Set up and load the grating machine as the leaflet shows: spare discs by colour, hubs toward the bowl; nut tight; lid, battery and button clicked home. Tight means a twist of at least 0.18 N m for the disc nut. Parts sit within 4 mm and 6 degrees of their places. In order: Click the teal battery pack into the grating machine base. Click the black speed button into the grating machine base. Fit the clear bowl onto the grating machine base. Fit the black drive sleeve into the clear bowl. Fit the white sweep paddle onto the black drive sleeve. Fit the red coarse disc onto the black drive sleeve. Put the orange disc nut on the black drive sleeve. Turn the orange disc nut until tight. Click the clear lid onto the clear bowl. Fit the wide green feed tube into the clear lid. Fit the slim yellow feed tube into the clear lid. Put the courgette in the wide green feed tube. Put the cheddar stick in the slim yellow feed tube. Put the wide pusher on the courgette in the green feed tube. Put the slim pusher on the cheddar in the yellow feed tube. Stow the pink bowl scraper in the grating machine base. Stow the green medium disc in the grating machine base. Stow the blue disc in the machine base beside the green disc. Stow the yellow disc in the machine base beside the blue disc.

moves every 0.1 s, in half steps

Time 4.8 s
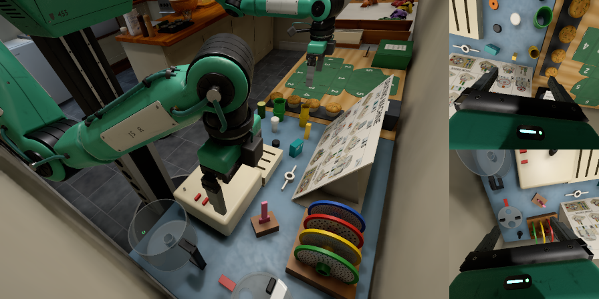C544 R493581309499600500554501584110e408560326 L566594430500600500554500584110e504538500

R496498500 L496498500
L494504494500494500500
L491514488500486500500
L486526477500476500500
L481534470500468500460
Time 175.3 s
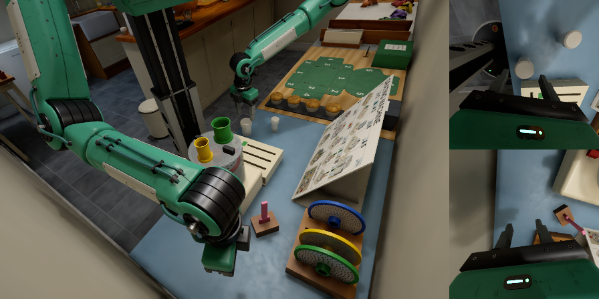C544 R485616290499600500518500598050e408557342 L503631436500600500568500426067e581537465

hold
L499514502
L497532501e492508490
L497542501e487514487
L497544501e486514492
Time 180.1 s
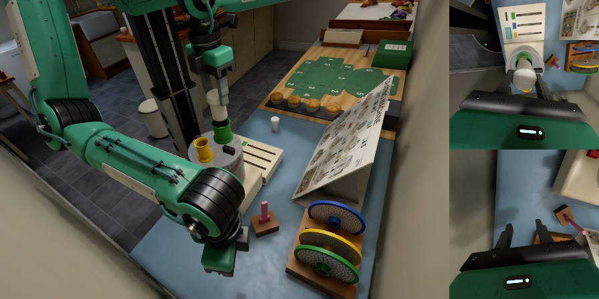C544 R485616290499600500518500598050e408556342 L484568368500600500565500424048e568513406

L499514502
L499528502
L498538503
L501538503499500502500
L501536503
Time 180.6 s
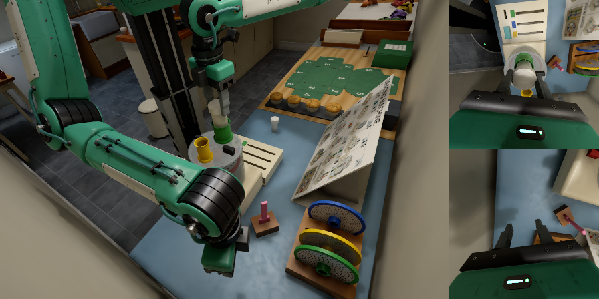C544 R485616290499600500518500598050e408556342 L484577368499600500565500424048e567517407

L501532503
L501518503
L498506503500500500519
hold
hold
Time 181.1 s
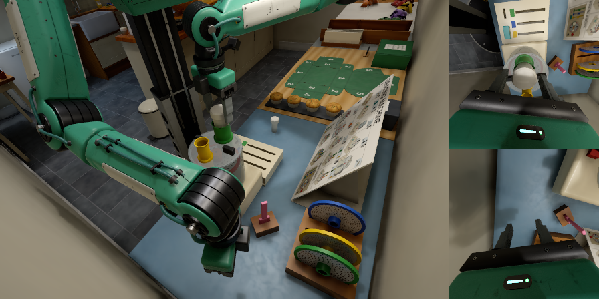C544 R485616290499600500518500598050e408556342 L483580368499600500565500424067e567519409

L501498503
L501494503
L502474504e507480493
L503454507e510472492
L509448512
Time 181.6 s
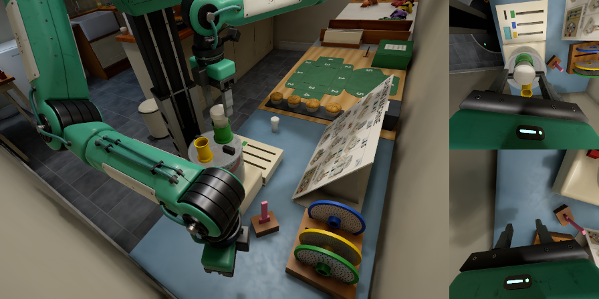C544 R485616290499600500518500598050e408557342 L484574368499600500565500424067e568516408

L514458523
L526486537
L536514553500498500485
L544542562
L548556567
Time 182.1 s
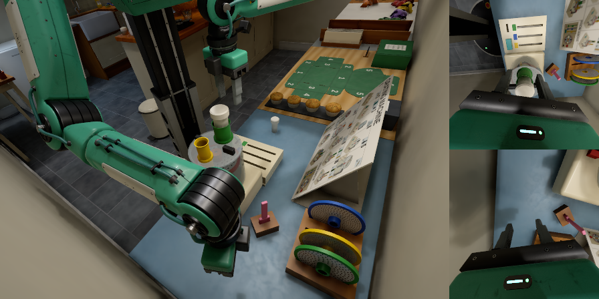C544 R485616290499600500518500598050e408556342 L493577380499600500566500425052e576515417

L550566571
L550566571
L549566570500498500500
L549566570e533506579
L549566570
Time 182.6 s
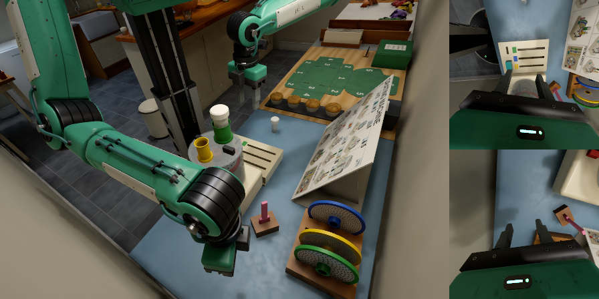C544 R485616290499600500518500598050e408556342 L506594398499600500566500425052e586520438

L550566568
L550566568
L550566568501498498500
L549566570
L548566567498498499500
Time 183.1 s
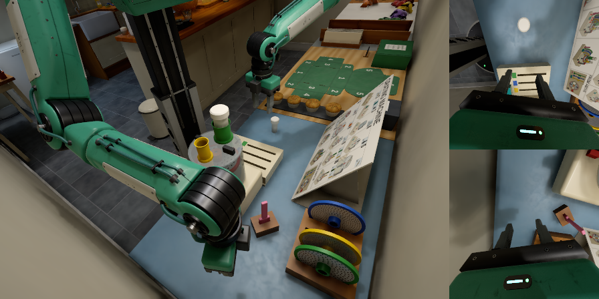C544 R485616290499600500518500598050e408556342 L519612416500600500567500426052e591521460

L550566568e510492567
L547566569
L546562563
L541556558500498500500
L531542545
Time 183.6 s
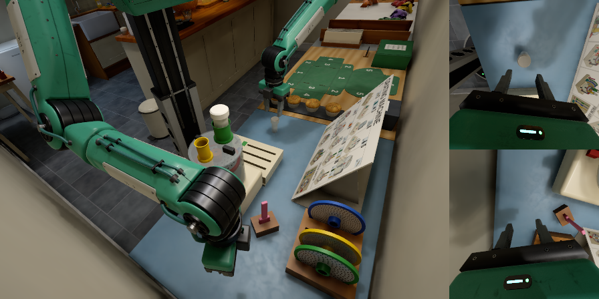C544 R485616290499600500518500598050e408557342 L532629432500600500568500426052e592520476

L521528531
L509512515
hold
hold
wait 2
L497498498
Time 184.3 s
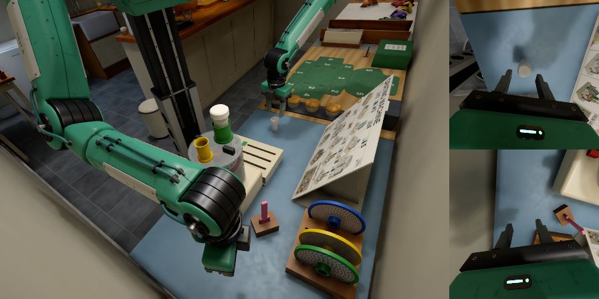C544 R485616290499600500518500598050e408557342 L534632435500600500568500426052e592519480

hold
hold
hold
L498514499
L498530499
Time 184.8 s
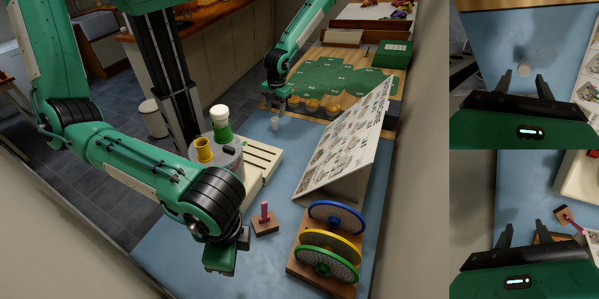C544 R485616290499600500518500598050e408557342 L534633434500600500568500426052e592520479

L497542501
L497542501e489522479
L497536501
L498524499
L499512502
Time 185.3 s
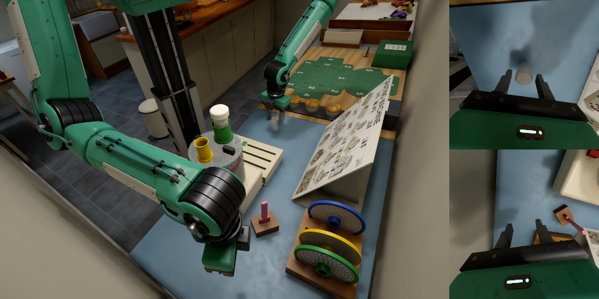C544 R485616290499600500518500598050e408557342 L534643434500600500568500426052e589525475

hold
hold
L497498501500500500460
L497498501500500500460
L497498501500500500460
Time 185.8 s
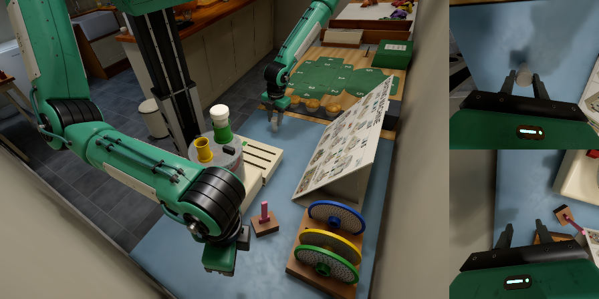C544 R485616290499600500518500598050e408557342 L534643434500600500568500426035e589526475

L497498501500500500490
L497494501500500500490
L499474494500500500490
L501452484
L501436461
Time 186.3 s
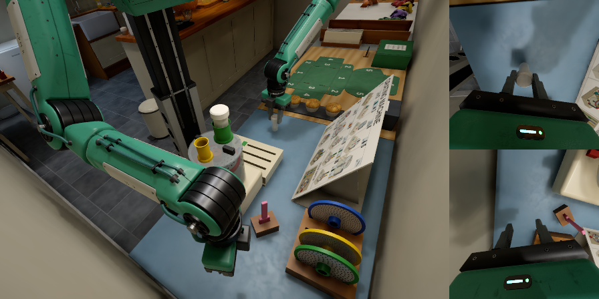C544 R485616290499600500518500598050e408557342 L534638433500600500568500426034e590523476

L500430439
L498430423
L497432418501502498500e510476442
L493432416e508476437
L490432414e507476436
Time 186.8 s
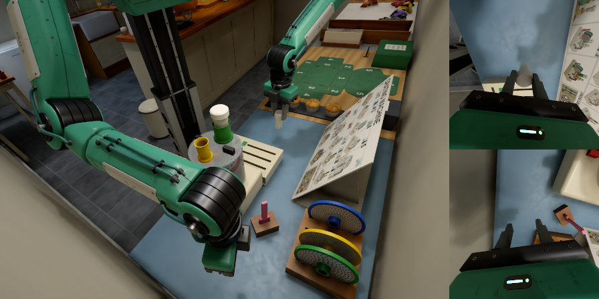C544 R485616290499600500518500598050e408556342 L534620413500600500567500426034e594517465

L483432417
L479432416
L473432418
L469432420500502500500
L465432424
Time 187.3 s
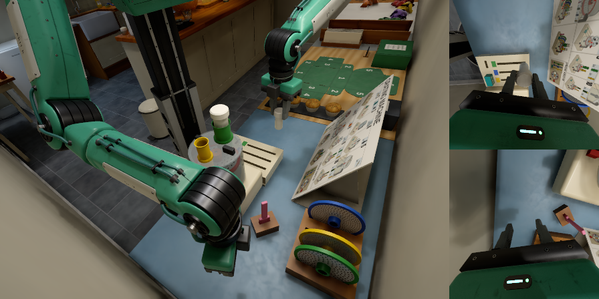C544 R485616290499600500518500598050e408557342 L528603391500600500567500426034e593512447

L459432425e485478422
L453432428
L448432432
L443434437500502500500
L438434441
